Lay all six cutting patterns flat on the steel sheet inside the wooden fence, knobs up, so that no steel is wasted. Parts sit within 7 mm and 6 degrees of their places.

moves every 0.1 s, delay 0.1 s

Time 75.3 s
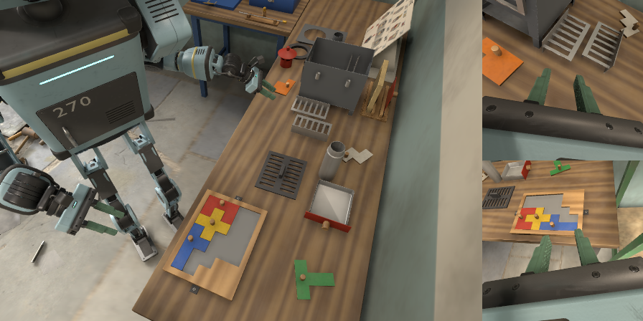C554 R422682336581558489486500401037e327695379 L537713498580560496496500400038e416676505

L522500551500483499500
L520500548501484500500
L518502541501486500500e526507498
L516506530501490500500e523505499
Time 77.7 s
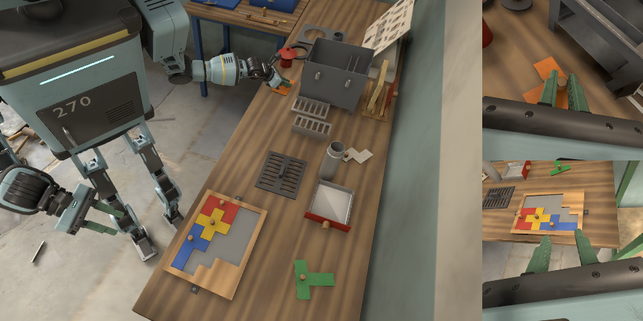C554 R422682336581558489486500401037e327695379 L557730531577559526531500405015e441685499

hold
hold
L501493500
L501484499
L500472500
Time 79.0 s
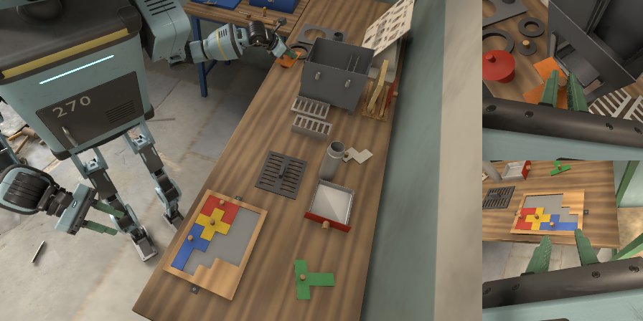C554 R422682336581558489486500401037e327695379 L557688531577559526531501405015e441678510

L500458500
L501465500
L501473500
L500482500
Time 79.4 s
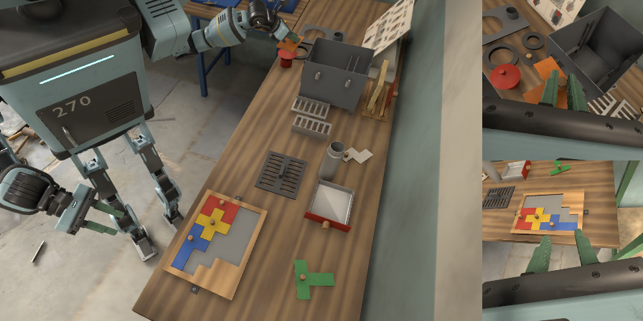C554 R422682336581558489486500401037e327695379 L557671531577559525531501405015e445672516

L500488500
hold
hold
hold
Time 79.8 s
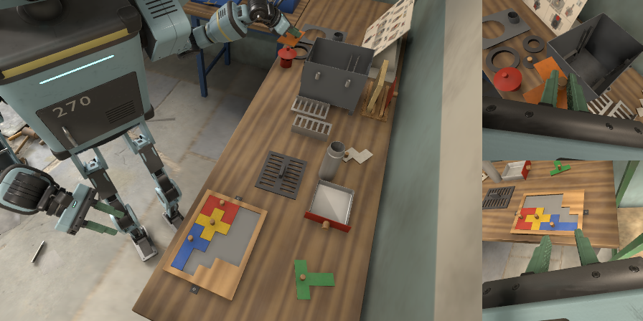C554 R422682336581558489486500401037e327695379 L557667531577559525531501405015e447670518

L500500500
hold
B501503498
B502507496
B504512493
B506517489
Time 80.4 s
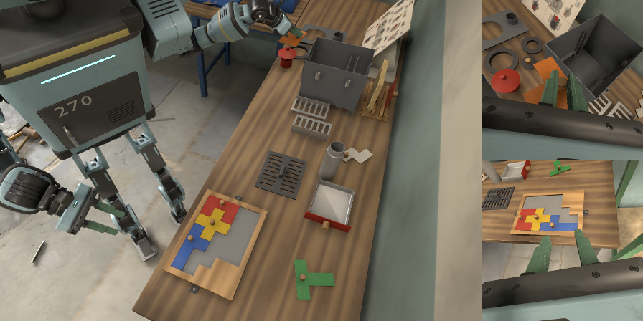C554 R423682336581557488485500401037e328695380 L560667530577559525530501405015e449670518

B508522486
B510525484
B511528482
B511531480
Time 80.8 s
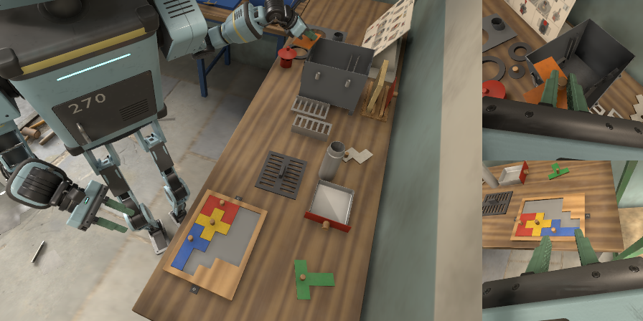C554 R430682337580557485481500402037e335695385 L575667525578559521526501403015e461670518

B512534479
B513536478
B514536477
B514536477
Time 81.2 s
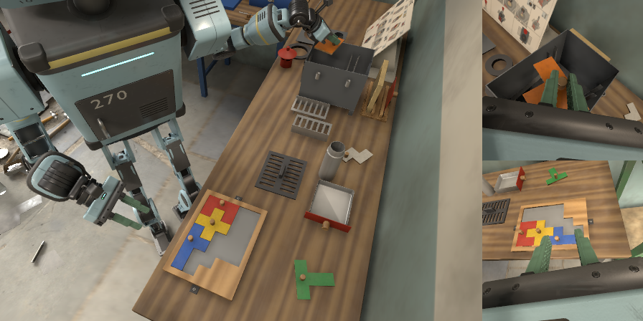C554 R439682339579557479475500403037e348695392 L596667517579559516520501402015e482670517

B513536478
B513534478
B512532479
B511530481
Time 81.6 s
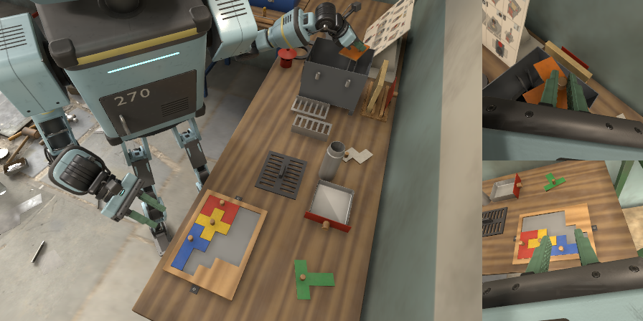C554 R449682340578558474468500405037e361695400 L618667507580559511513501401015e504670515

B510528483
B509524485
B507519487
B506515490
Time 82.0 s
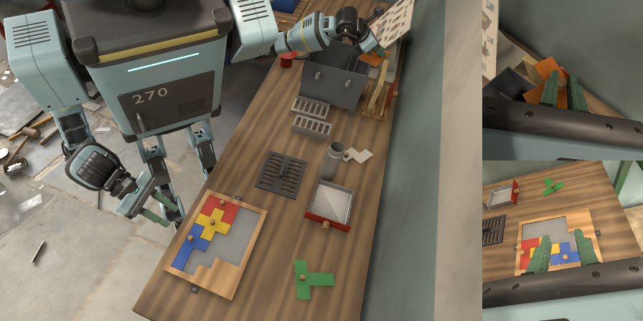C554 R457682340576558470463500407037e373695404 L634667498580559507508501400015e521670512

B504510494
B502505497
hold
hold
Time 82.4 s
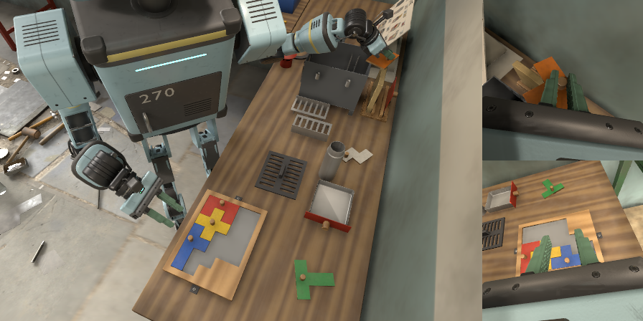C554 R459682340576558469462500408037e377695406 L639667495580559505506501400015e528670510

hold
hold
hold
L495500495500503500500
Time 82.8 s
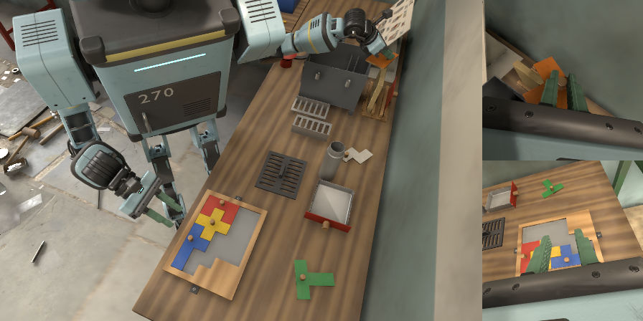C554 R459682340576558469462500408037e377695406 L638667495580559505506501400015e528670510

L490500488500506500500
L483500480500510500500
L477500473500514500500
L473501469500517500500
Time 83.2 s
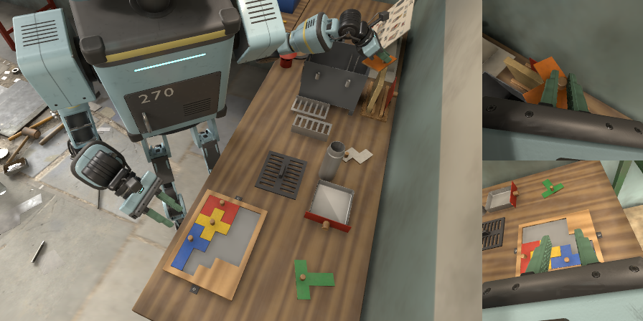C554 R459682340576558469462500408037e377695406 L633667489581559496495501400015e524670511

L471501466499518500500
L469501465499519501500
L470501465500519501500
L474502467500519500500
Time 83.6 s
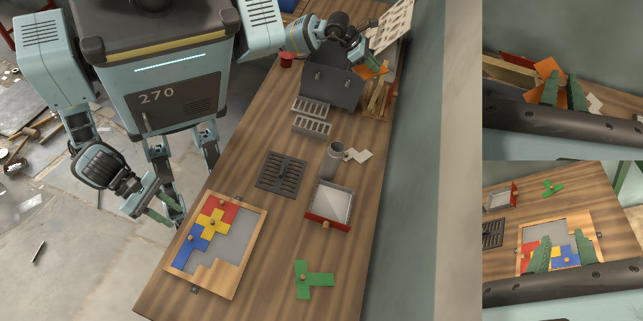C554 R459682340576558469462500408037e377695406 L620667474577559474468501405015e515670514

L477504469500519500500
L481506471500519500500
L483507473500518501500
L483507473499518501500
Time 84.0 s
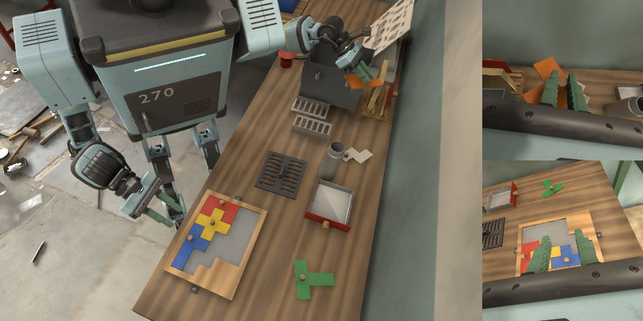C554 R459682340576558469462500408037e377695406 L610669460566559454443501418015e510667516

L482507472499519500500
L481507472500519500500
L481507471500518500500
L481507469500518500500
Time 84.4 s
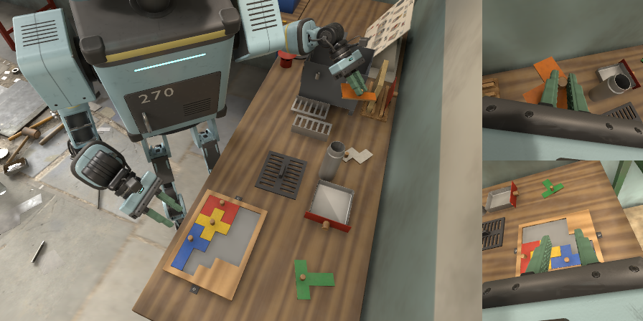C554 R459682340576558469462500408037e377695406 L602672448551559437422501437015e510665518

L480507468500519501500
L479507467500519501500
L478507466500518500500
L478507464500518500500
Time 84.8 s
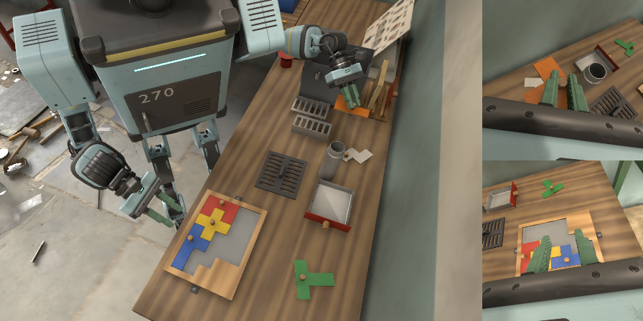C554 R459682340576558469462500408037e377695406 L593675434531559426408501462015e515665518

L477507462500519500500
L476506460500519501500
L475506459500518501500
L472505457500518500500
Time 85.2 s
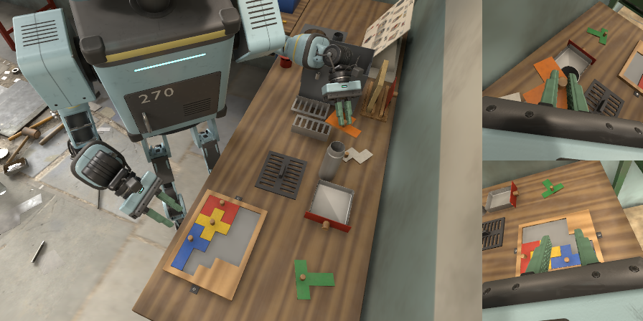C554 R459682340576558469462500408037e377695406 L583678417509559420401500489015e524666515

L470504456500518500500
L468502456500518500500
L467501457500518500500
L465499458499517500500
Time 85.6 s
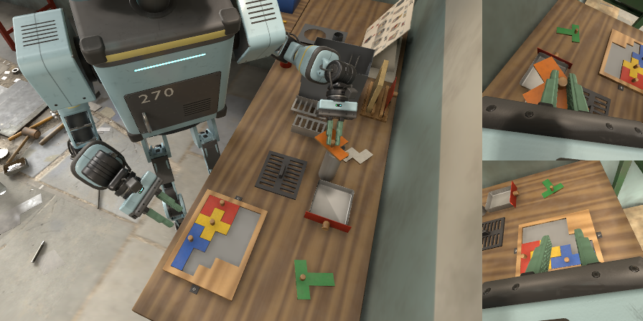C554 R459682340576558469462500408037e377695406 L569680397487559421401501516015e539667508

L463497460499516501500
L461496463500516501500e530504467
L459495465500516500500
L456493467500516500500
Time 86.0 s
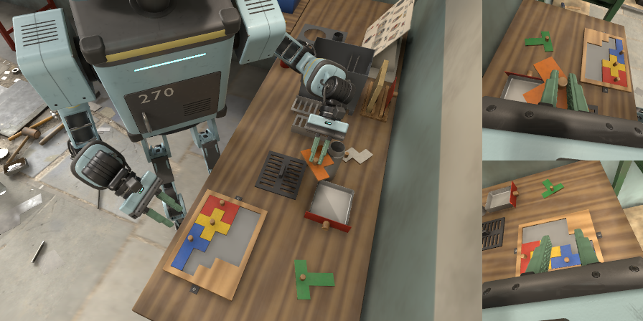C554 R459682340576558469462500408037e377695406 L552679380468559426409500541015e553668496

L454492470500516500500
L452491474499516501500
L451490478499516501500
L449489483500517501500e505511454
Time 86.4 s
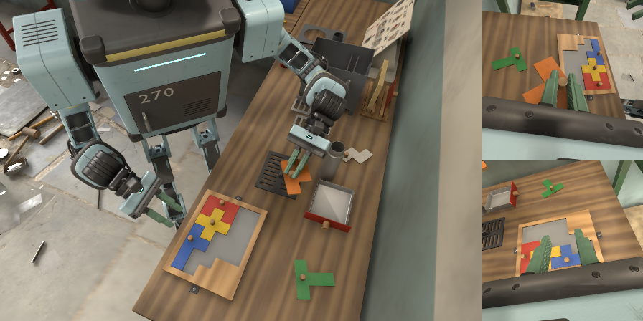C554 R459682340576558469462500408037e377695406 L532676368451559436421501562015e564670478

L447491487500518501500e499513454
L448498492500518500500e494513460
L452506496500517500500
L463521493500515501500
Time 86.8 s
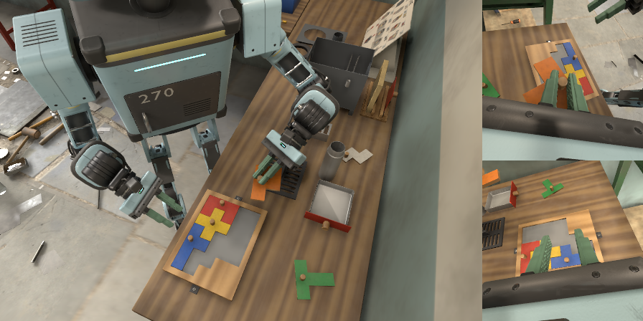C554 R459682340576558469462500408037e377695406 L509674363436560452440501580015e564674459

L475534487499512501500
L485541487500509500500
L490543491500506500500
L494544495500504500500
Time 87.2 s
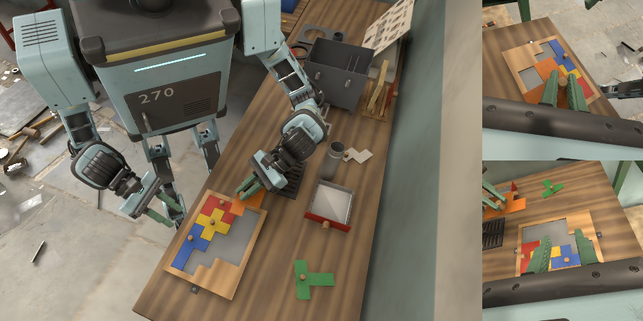C554 R459682340576558469462500408037e377695406 L499689359428559463455500589015e558680451

L496544497
L498543499500501499500e486509506
L499541500
L500536500
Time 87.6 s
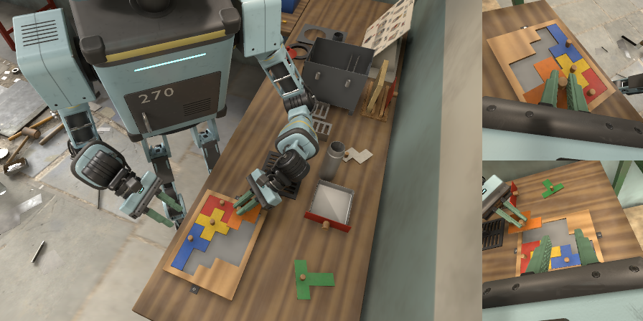C554 R459682340576558469462500408037e377695406 L497708357427559466458500591015e552684452

L500530500
L501521500
L501512501
L500505500
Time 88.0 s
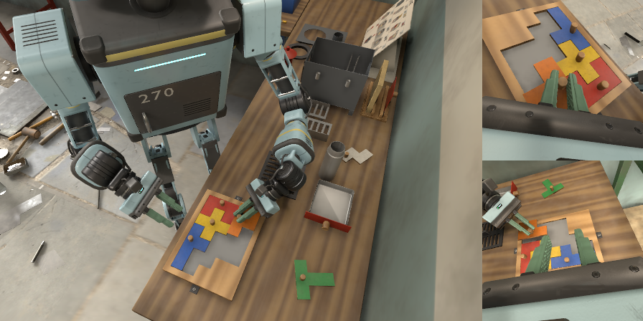C554 R459682340576558469462500408037e377695406 L498720357427559466458500591015e548686453

L499502500
hold
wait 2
L499503500
L499507501499500500500
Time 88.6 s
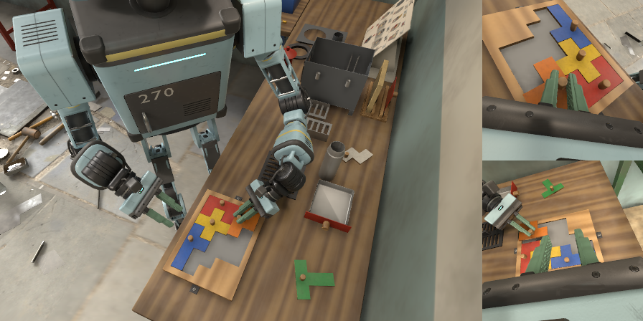C554 R459682340576558469462500408037e377695406 L497721357427559466458501591015e548686453

L499507501
L499505501
L499505500
L500505500
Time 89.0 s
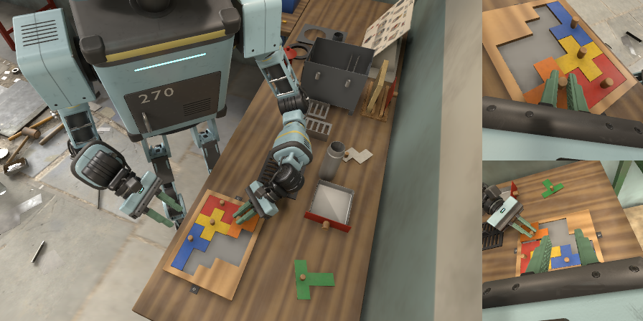C554 R459682340576558469462500408037e377695406 L497723358427559465458501591015e547686454

L500504500
L500504500
L500503501
L501503501
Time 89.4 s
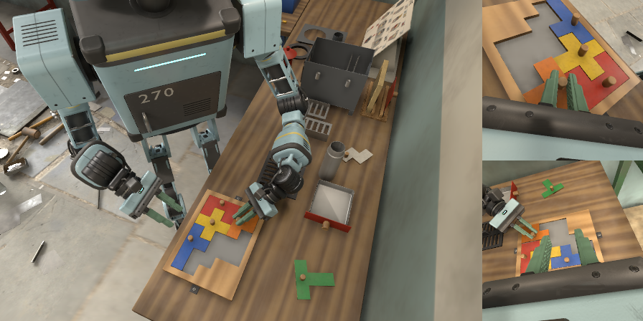C554 R459682340576558469462500408037e377695406 L497725358427559465458501591015e547687453

L501502501
L500502500
L500501500
hold
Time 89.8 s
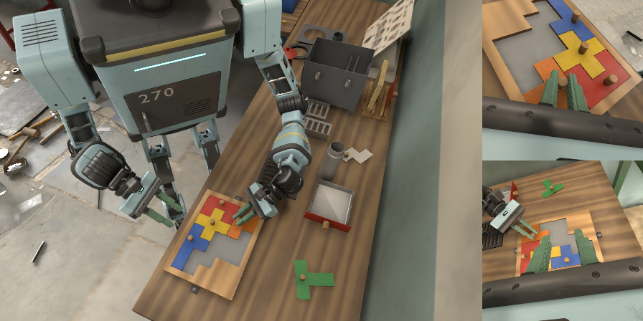C554 R459682340576558469462500408037e377695406 L497726358427559465458501591015e546687454

hold
L500500500500500500511
hold
hold
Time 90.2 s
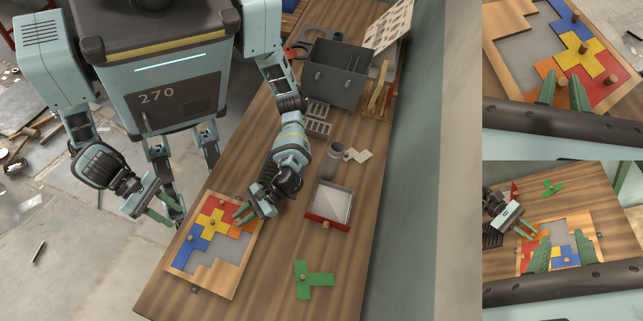C554 R459682340576558469462500408037e377695406 L497726358427559465458501591026e546687454

hold
L500495500
L500487500
L501475500
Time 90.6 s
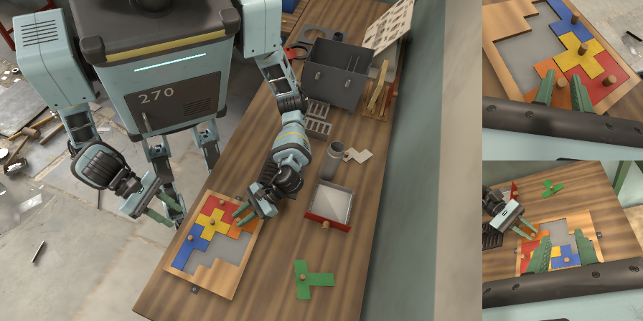C554 R459682340576558469462500408037e377695406 L497725358427559465458501591026e547687454

L502463500
L503454500e511494498
L502449500500500501500
L503446501500499501500
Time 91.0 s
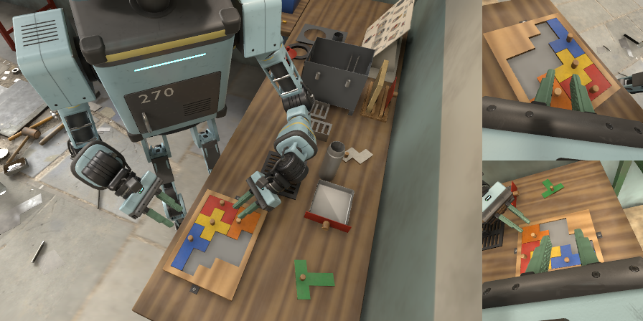C554 R459682340576558469462500408037e377695406 L498708358427559465457501591026e551684454

L506445503500498500500
L511448507500495500512
L518452511501491500500
L526463512501486500500e515488519
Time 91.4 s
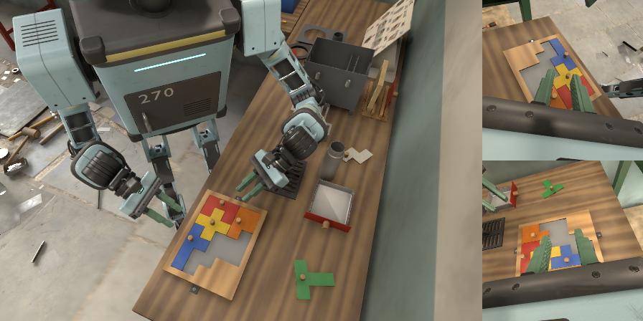C554 R459682340576557469462500408037e377695406 L502684361430559461452501588034e558679452

L534480510501483499500e510490528
L540496507501482499500
L544506505501482499500
L546511506501481499500
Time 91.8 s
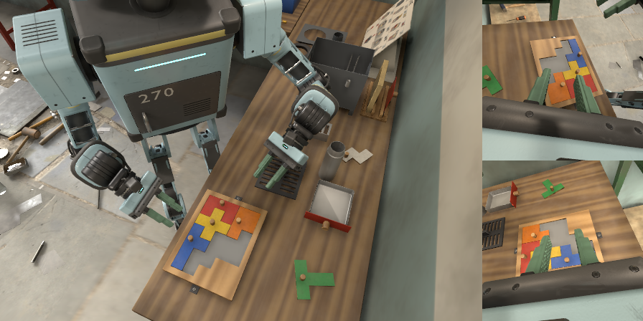C554 R459682340576557469462500408037e377695406 L517677365443561445431501573038e564674463

L547511509501481499500
L547511513501481499500e493493537
L547511516501481499500e488495536
L546510519501481499500
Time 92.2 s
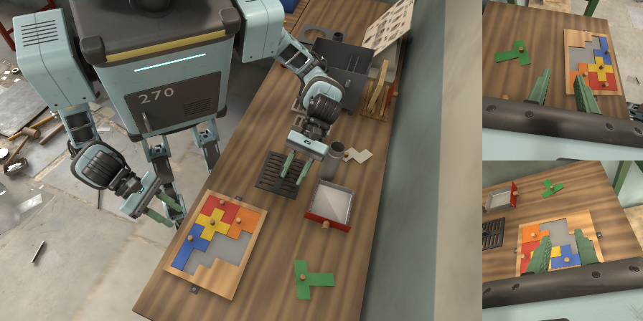C554 R459682340576558469462501408037e377695406 L538682369461562432413500550038e563670479

L545508522501481499500
L544507525501481500500
L543507527502481500500
L542506528502481500500
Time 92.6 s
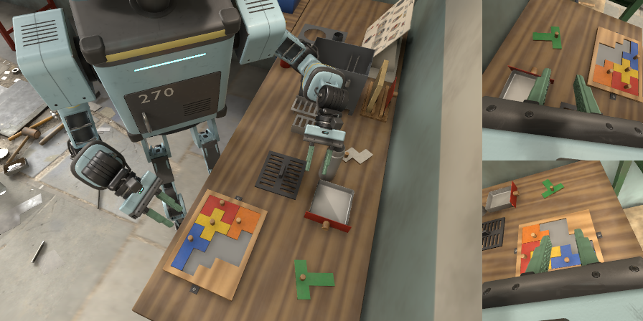C554 R459682340576557469462500408037e377695406 L558685379482563425403500523038e556667494

L540504529501481499500
L538503531501481499500
L536502532502481500500
L535501532502481500500
